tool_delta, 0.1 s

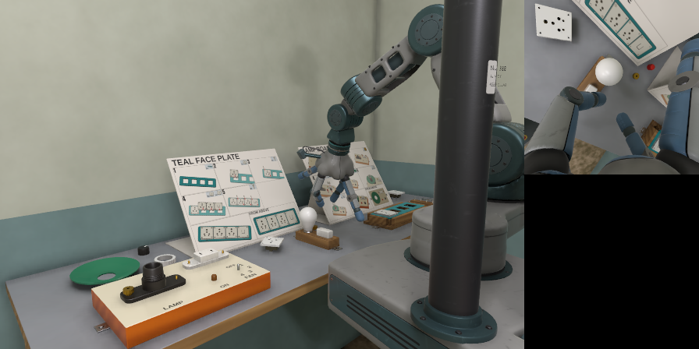R 189 242 1048, -11 93 36, 82 -12 56, 30, tips 0 -25 158, 124 0 138, 0 24 158, -124 0 138. Base. Camera 374, 0 15 99, 100 2 0

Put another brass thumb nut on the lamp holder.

R509544525510471508501i500500499m500501500r500500500 B500500500
